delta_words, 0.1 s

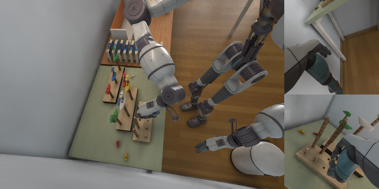R -32 778 256, -7 100 -2, -100 -7 -3, 0, tips 24 42 133, 27 69 135, 9 55 80. L 348 974 123, 0 100 0, 96 0 27, 119, tips 21 14 152, 30 -130 154, 6 -130 154. Base. Camera 1627, -7 89 46, 100 8 0

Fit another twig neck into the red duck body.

R up 55 tipaway 0 open 1t501505498i501495498m500501499 L right 0t500500500i500500500m500500500 B500500500
